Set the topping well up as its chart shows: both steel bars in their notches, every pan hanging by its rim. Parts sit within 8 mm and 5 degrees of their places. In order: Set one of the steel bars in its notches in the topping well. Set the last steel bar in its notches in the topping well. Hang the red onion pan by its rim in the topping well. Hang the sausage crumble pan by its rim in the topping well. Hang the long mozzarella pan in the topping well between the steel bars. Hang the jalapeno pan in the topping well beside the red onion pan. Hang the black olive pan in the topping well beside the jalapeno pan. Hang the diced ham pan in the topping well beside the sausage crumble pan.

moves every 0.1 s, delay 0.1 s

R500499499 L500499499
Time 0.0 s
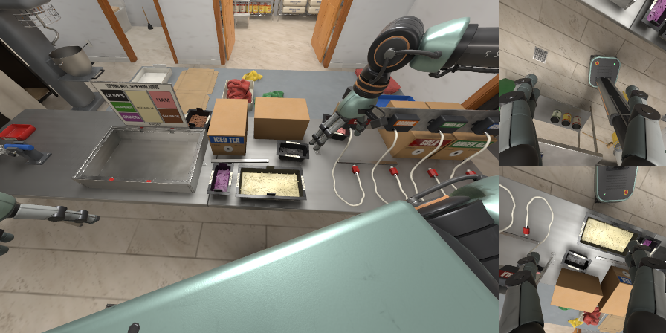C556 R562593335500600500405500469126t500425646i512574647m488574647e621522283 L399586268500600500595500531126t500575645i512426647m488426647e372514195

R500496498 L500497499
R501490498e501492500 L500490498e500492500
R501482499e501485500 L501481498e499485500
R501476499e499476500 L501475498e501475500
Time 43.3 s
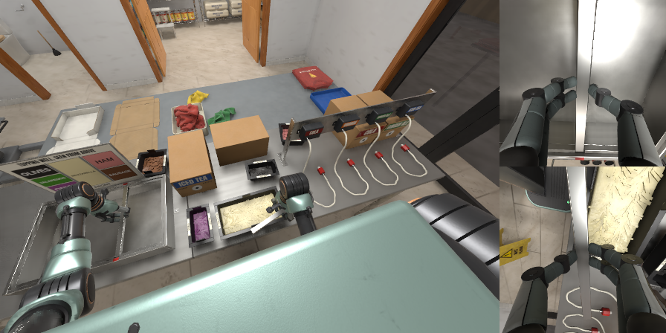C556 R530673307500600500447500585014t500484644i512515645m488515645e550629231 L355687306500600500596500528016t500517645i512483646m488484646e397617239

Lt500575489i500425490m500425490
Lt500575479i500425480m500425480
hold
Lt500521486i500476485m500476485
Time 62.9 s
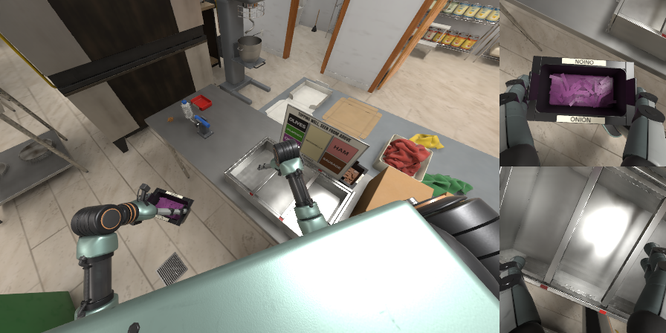C556 R531664347506595530599499484126t500408635i512591636m488591635e552633257 L418653306516586549595500470126t500583641i512419642m488417641e421629203

R502489481509484500500 L500504497501498500500
R502490480508484500500 L500503497500498500500
R503490481508484501500 L500503498
R503490481509485502500 L500502498500499500500
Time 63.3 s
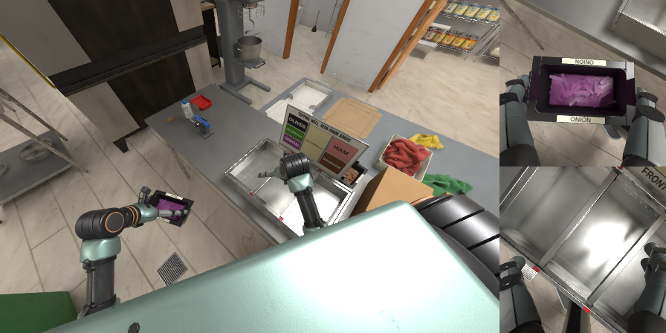C556 R532659339497590542600499508126t500408635i512591636m488591635e558632243 L417655306514586550596500473126t500583641i512419642m488417641e422629202

R503491482509485502500 L500501498
R503492483508486502500 L500500498500499500500
R502493486506489502500 L500501499
R501495490504492502500 L501500499500499500500
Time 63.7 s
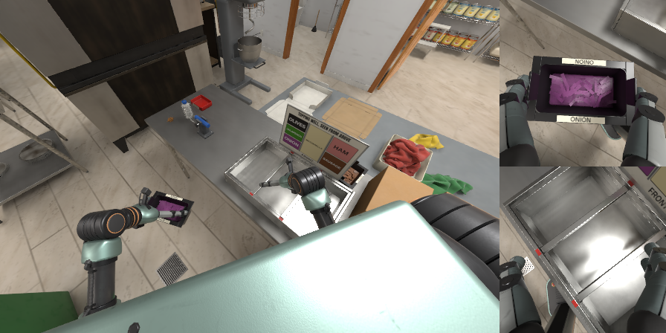C556 R532656333486585550596500527126t500408635i512591636m488591635e572627233 L417656305514586550596500474126t500583641i512419642m488417641e422629201

hold
L500499499
hold
R500499499
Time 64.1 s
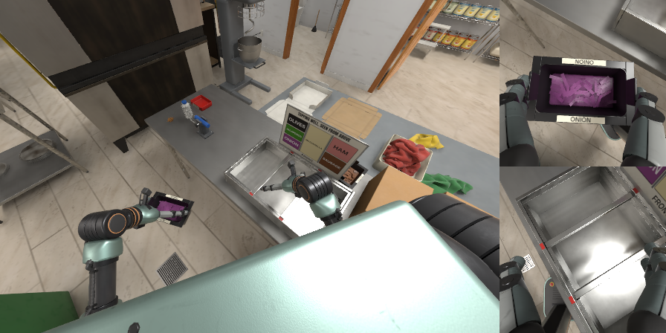C556 R532655332482584552595500531126t500408635i512591636m488591635e576626232 L417656305513586550597500474126t500583641i512419642m488417641e423629201

B500500499
B502498493
B506494480
B510490466
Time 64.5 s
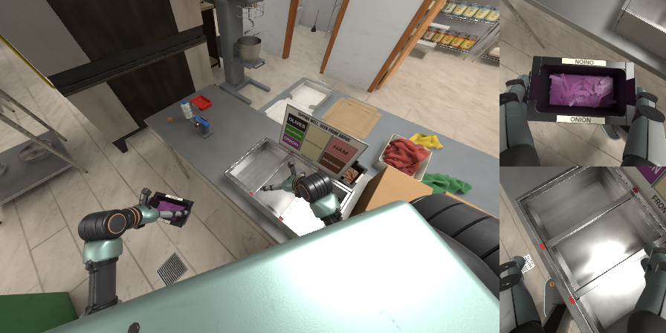C556 R532655332483584552595500531126t500408635i512591636m488591635e577626233 L417656305514585550597500474126t500583641i512419642m488417641e423629203

B514486452
B516483443
B519480433
B520478428
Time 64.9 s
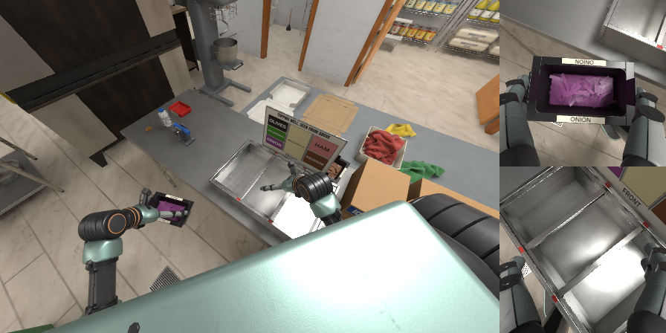C556 R532655332483584552595500531126t500408635i512591636m488591635e577626232 L417657305514586550597500474126t500583641i512419642m488417641e423629204

B521477424
B520478426
Lt500475509i500523508 B519479428
B517481436
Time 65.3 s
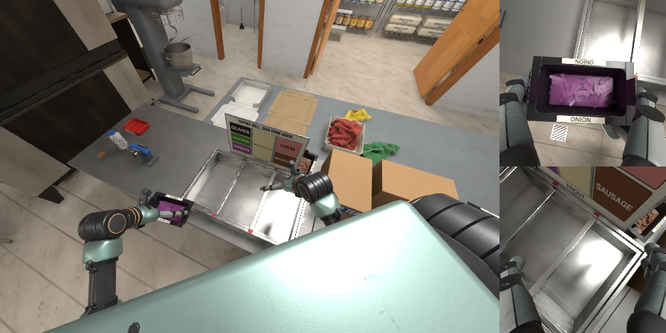C556 R532655332482584551595501531126t500408635i512591636m488591635e576626232 L417657305513586550597500474126t500583641i512419642m488417641e423629200

L500498497501500500500 B516483444
B513487455
B509491469
B504495484
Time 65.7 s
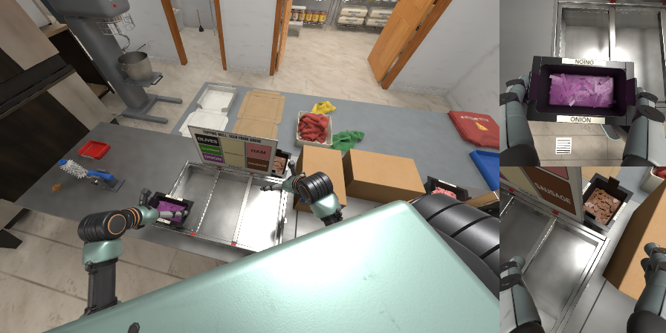C556 R532655331482584551595501531126t500408635i512591636m488591635e575626231 L417656305513586550597500474126t500583641i512419642m488417641e422629199

hold
hold
hold
hold
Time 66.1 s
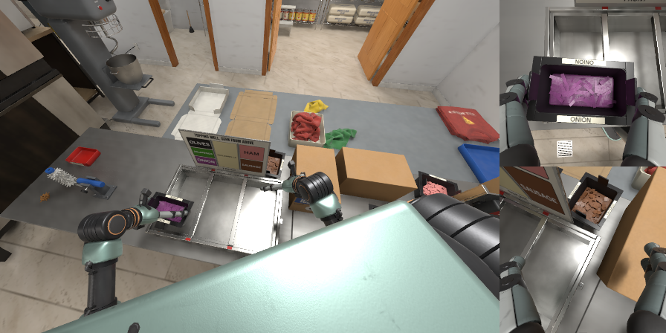C556 R532655332483584552595500531126t500408635i512591636m488591635e576626232 L417656305513585550597500474126t500583641i512419642m488417641e422629201

hold
hold
hold
hold
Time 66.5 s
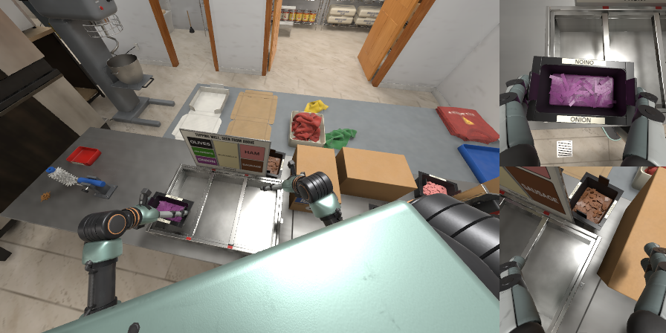C556 R532655332483584552595500531126t500408635i512591636m488591635e576626232 L417656305513585550597500474126t500583641i512419642m488417641e422629200

hold
L498504495500498500500
L497509491500495500500
L497511490500494500500
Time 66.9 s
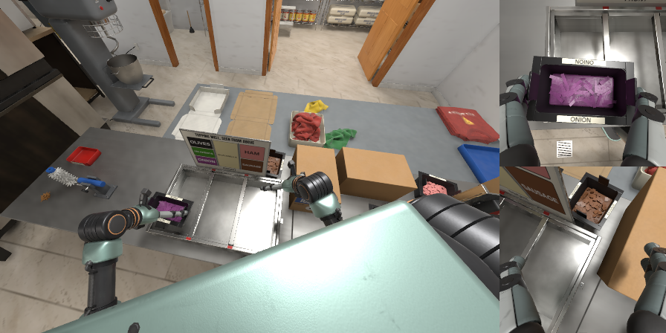C556 R532655332483584552595500531126t500408635i512591636m488591635e576626232 L416659304512585551597500478126t500583641i512419642m488417641e423628198

L497509491501495501500
L498505494
L500500497500499500500
hold
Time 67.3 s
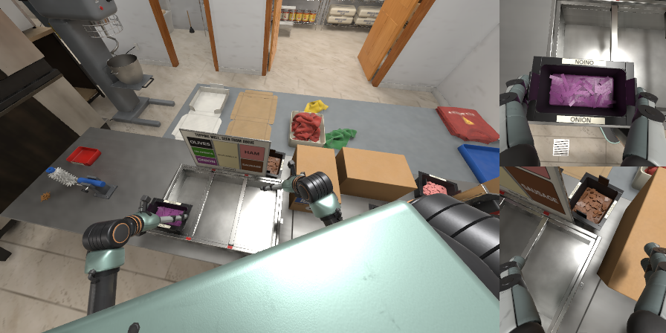C556 R532655332483584552595500531126t500408635i512591636m488591635e576626233 L415661302509585552598501482126t500583641i512419642m488417641e423628195

hold
hold
hold
L501499499
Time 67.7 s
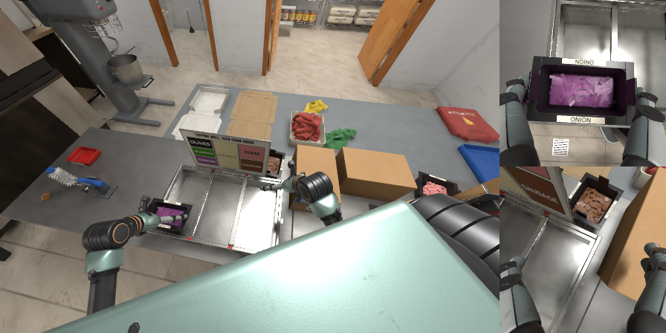C556 R532655332483584552595500531126t500408635i512591636m488591635e576626232 L415661302509585551598500482126t500583641i512419642m488417641e423628195

hold
L501499500
hold
hold
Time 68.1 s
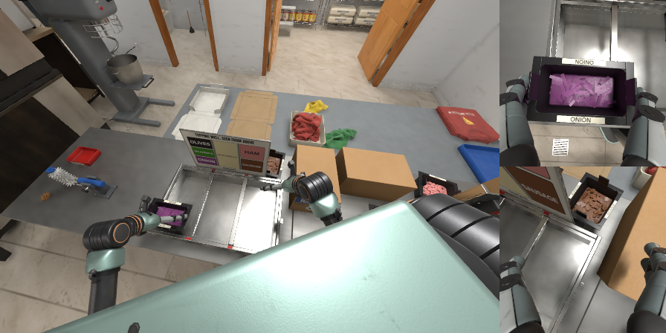C556 R532655332483584552595500531126t500408635i512591636m488591635e576626232 L415662302509585551598500482126t500583641i512419642m488417641e424628195

hold
L500510498
L499522497501500500500
L500532497
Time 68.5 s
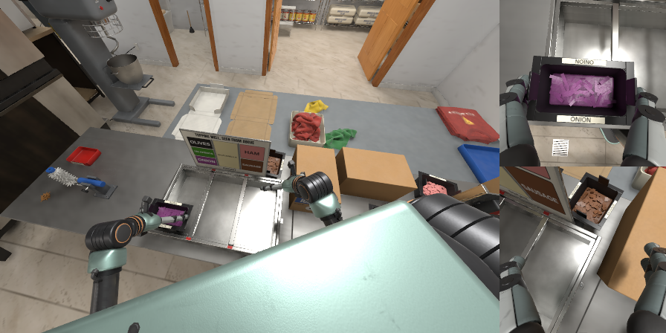C556 R532655332483584552595500531126t500408635i512591636m488591635e576626232 L415666301509585552598500482126t500583641i512419642m488417641e425628194

L500535499
L501533499
L500525499
L500518499
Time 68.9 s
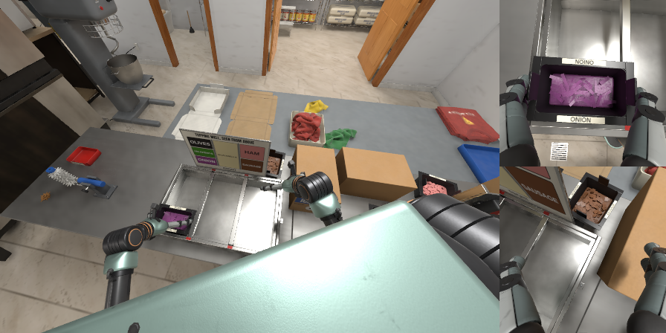C556 R532655332483584552595500531126t500408635i512591636m488591635e576626232 L415680301509585552598500482126t500583641i512419642m488417641e430629194

L500510499
L501504499
L501502498
hold
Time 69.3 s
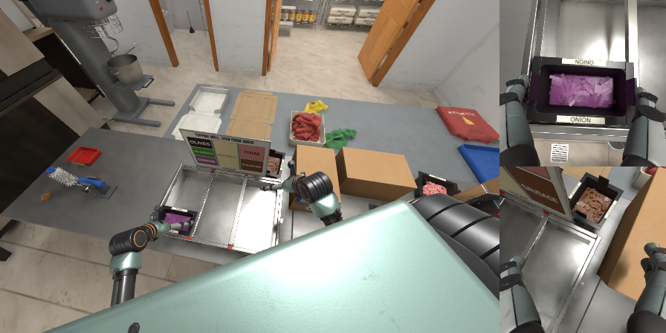C556 R532655332483584552595500531126t500408635i512591636m488591635e575626233 L415683302508585553598502482126t500583641i512419642m488417641e431629195

hold
R503499506500496500500 L500501499t500488505i500511505m500511505
R506498513500492500500 Lt500499500i500500501m500500501
R510499525499487500500 Lt500501499i500499499m500498499
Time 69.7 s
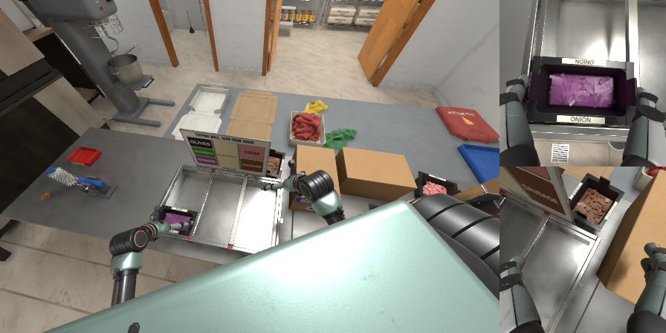C556 R534655336479584550592500539126t500408635i512591636m488591635e584624239 L415683302508585552598502482126t500584640i512417642m488415640e431629195

R512501535499483500500 L501499499t500502499i500497498m500497498
R511503543499481499500 L500491500t500503498i500497497m500498497
R508503547499480499500 L499481500500499499500t500503497i500496497m500497497
R505502550500481499500 L495472500500495499500t500503498i500496497m500498499
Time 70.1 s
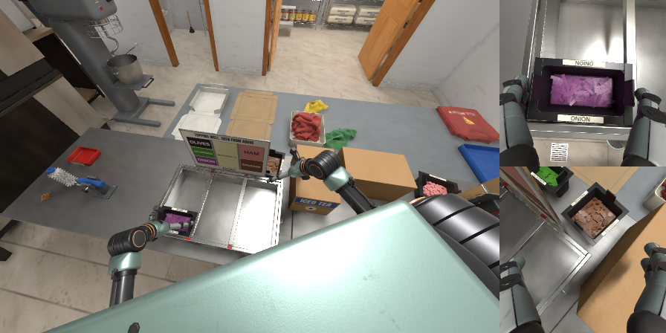C556 R537657352468585542580500560126t500408635i512591636m488591635e598617261 L415679301509585552598501483126t500587638i512415640m488413638e429628194

R503502552500481499500 L492468499500490499500m500499500
R501504552500481500500 L490472500501486499500t500502499
R499506549500481500500 L488481501501484500500i500499499
R494512539500482499500 L488488501500483500500
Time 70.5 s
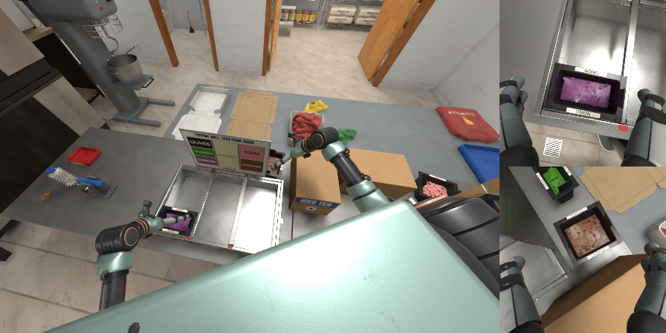C556 R537659376457585529557501582126t500408635i512591636m488591635e589619281 L410668302498585553600500504126t500589636i512412638m488412638e428628193

R488518528500483499500 L488490501500483500500
R480527518500483499500 L488492500501484500500
R474532511501483499500 L489493500501485500500
R475529504501486499500 L491495500501488500500
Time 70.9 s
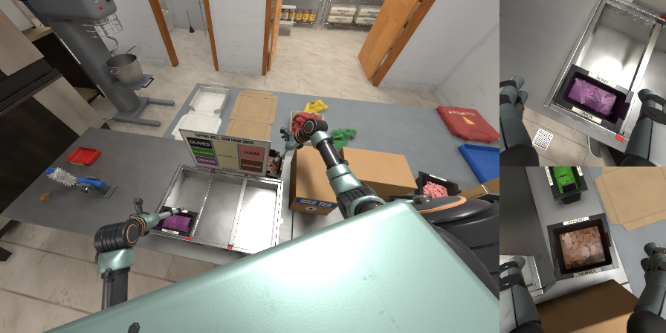C556 R530670383452586519537501593126t500408635i512591636m488591635e572619294 L405665302487584552597499525126t500589636i512412637m488412638e431629195

R481521501501490499500 L494497500501492500500
R490511500501494500500 L497498499500496500500
hold
hold
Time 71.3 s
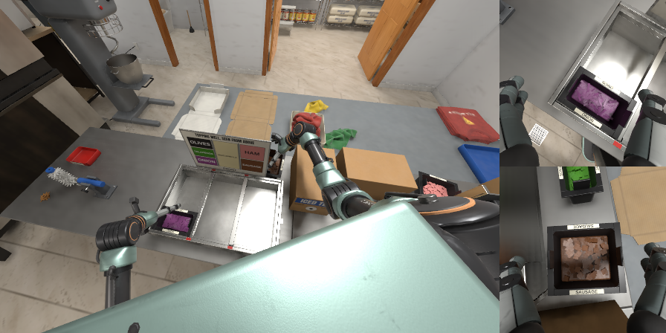C556 R525676384450586515528500596126t500408635i512591636m488591635e566619297 L404665303483584551595499532126t500589636i512412637m488412638e432629196

hold
hold
hold
L499500499
hold
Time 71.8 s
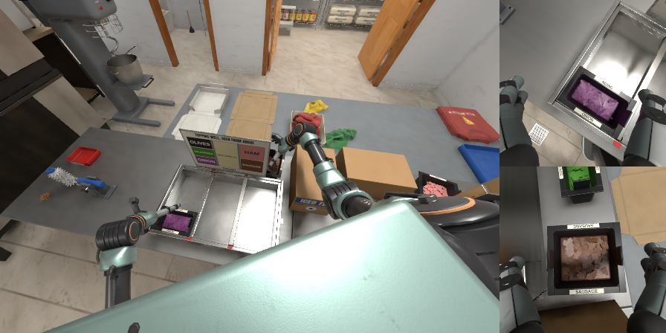C556 R525676384450586515528500596126t500408635i512591636m488591635e566619297 L404665303483584551595499532126t500589636i512412637m488412638e432629196

hold
hold
R501506499
R501514499
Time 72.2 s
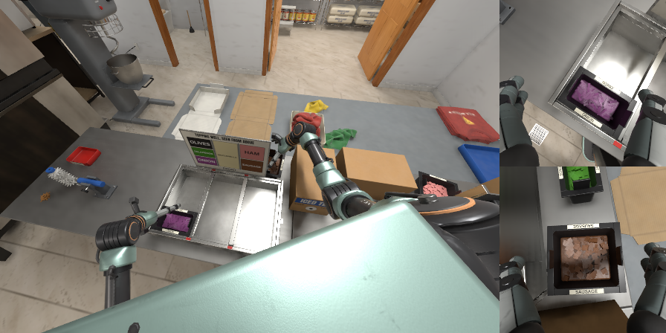C556 R525678384450586515528500596126t500408635i512591636m488591635e566619297 L404665303483584551595499532126t500589636i512412637m488412638e432629196

R500519500
R500521500 L500500499
R501520500
R501516499499500499500
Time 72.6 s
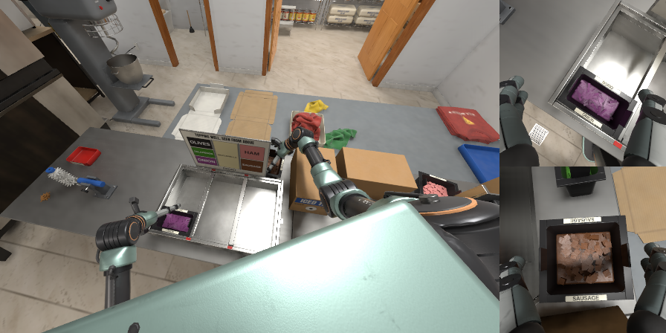C556 R525686384450586515528500596126t500408635i512591636m488591635e564619298 L404665303483584551595499532126t500589636i512412637m488412638e432629196

R500510499
R500506499500500500500
hold
R500500499
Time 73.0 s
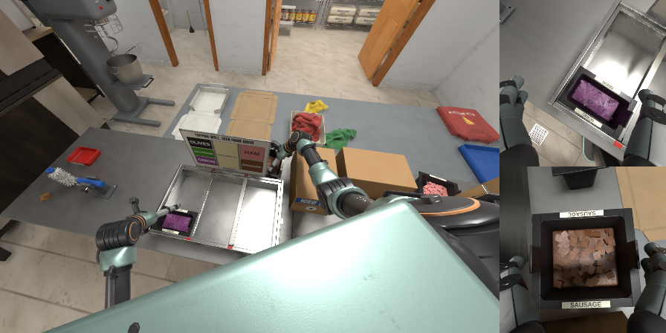C556 R525689384451586514528500596126t500408635i512591636m488591635e563618300 L404665303483584551595499532126t500589636i512412637m488412638e432629196

hold
hold
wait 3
R501498499
hold
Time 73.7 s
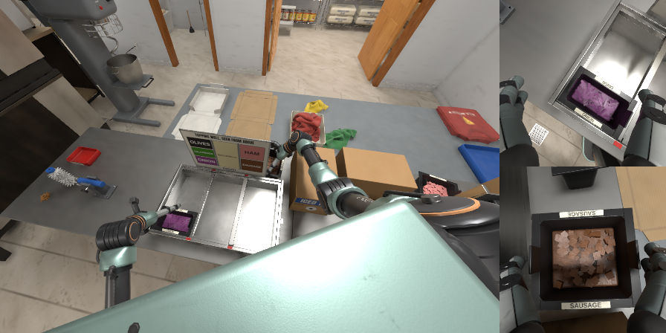C556 R525689384451586514528501596126t500408635i512591636m488591635e562618300 L404665303483584551595499532126t500589636i512412637m488412638e432629196

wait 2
Rt500508506i500491506m500491506
Rt500512508i500488508m500487508
Rt500512508i500488508m500488508
Rt500502501i500499500m500499501
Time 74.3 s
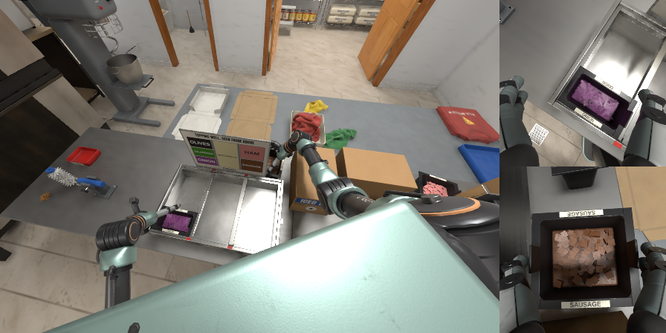C556 R525689384451586514528500596126t500415640i512583641m488585640e563618300 L404665303483584551595499532126t500589636i512412637m488412638e432629196

Rt500509504i500496501m500493503
Rt500519507i500488504m500485506
Rt500523508i500484506m500480507
Rt500524508i500482507m500479508
Ri500481507
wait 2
R500492499
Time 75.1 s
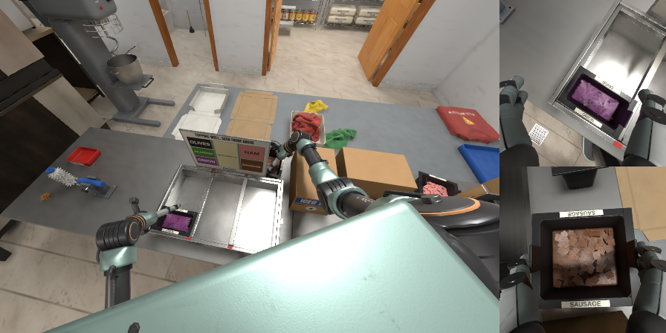C556 R525689384451586514528501596126t500418641i512581642m488583640e563618300 L404665303483584551595499532126t500589636i512412637m488412638e432629196

R500483500500501500500
R501468504501503500500
R503456507501504500500
R504447510501506500500
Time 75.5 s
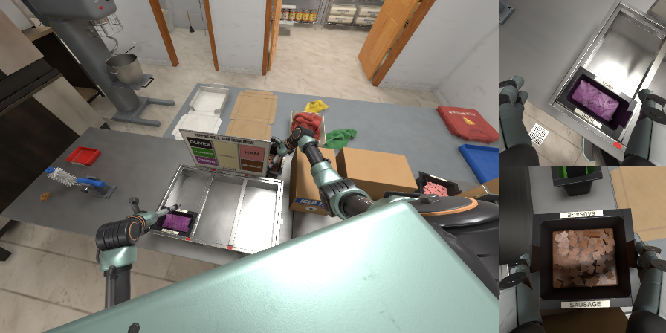C556 R526678386451586516531500595126t500418641i512581642m488583640e566618298 L404665302483584551595499532126t500589636i512412637m488412638e432629196

R505444512500507500500
R505443514500508500500
R505445515500509500500
R505446514500509500500
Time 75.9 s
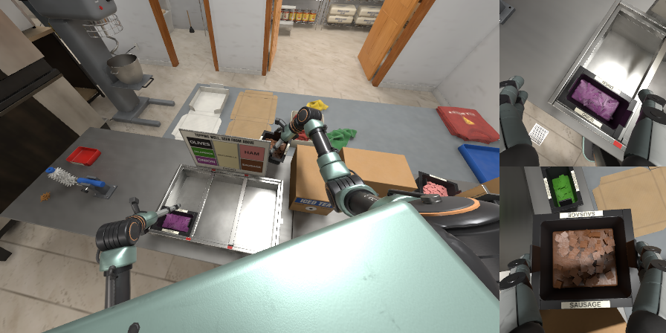C556 R528655392454586522543500590126t500418641i512581642m488583640e569615302 L404665303483584551595499532126t500589636i512412637m488412638e432629196

R506447514501508500500
R504458510501506500500
R503471507500505500500
R501485503
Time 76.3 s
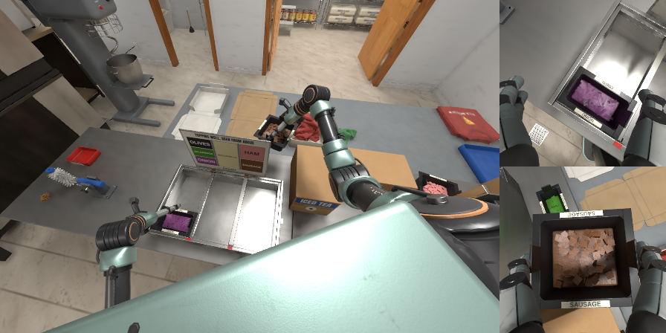C556 R530638397456586526552500586126t500418641i512581642m488583640e570610307 L404665302483584551595499532126t500589636i512412637m488412638e432629196

hold
hold
R500498498
hold
hold
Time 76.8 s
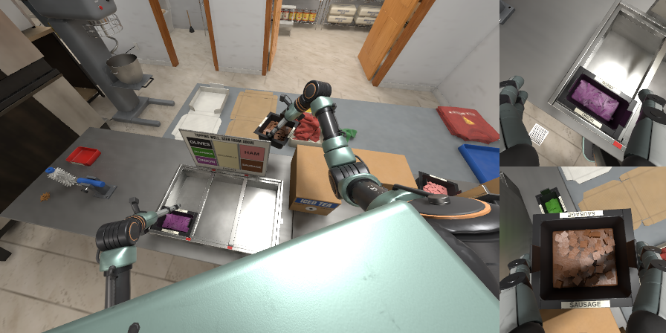C556 R530637398457586527552500585126t500418641i512581642m488583640e570610307 L404665302483584551595499532126t500589636i512412637m488412638e432629196

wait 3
R500497497 B500502497
B500508490
B500518478
R498497498 B501528466
